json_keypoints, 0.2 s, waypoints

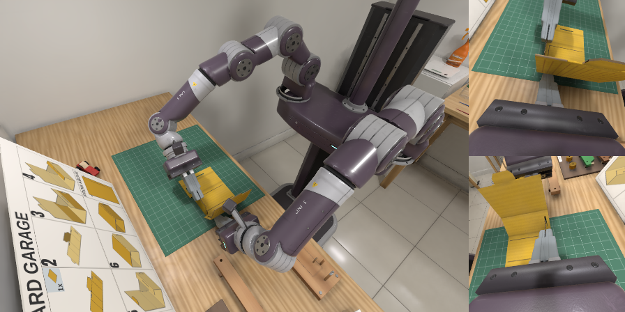R 568 -100 51, 7 81 -57, 100 -9 -1, 1. L 564 -4 32, -7 -77 -64, -100 9 0, 0. Base. Camera 791 235 621, -51 -48 -71, -74 67 8
{"right": {"points": [559.0, -197.4, 120.1, 557.1, -98.6, 51.1, 578.2, -100.6, 51.0]}, "left": {"points": [571.5, 88.4, 108.4, 553.5, -2.8, 31.8, 573.5, -4.5, 31.9]}, "base": [0.0, 0.0, 0.000]}

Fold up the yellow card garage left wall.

{"right": {"points": [557.9, -196.0, 110.4, 556.5, -97.4, 41.4, 576.4, -99.3, 41.1]}, "left": {"points": [572.3, 70.9, 126.1, 553.4, -20.4, 49.9, 573.7, -22.2, 49.8]}}
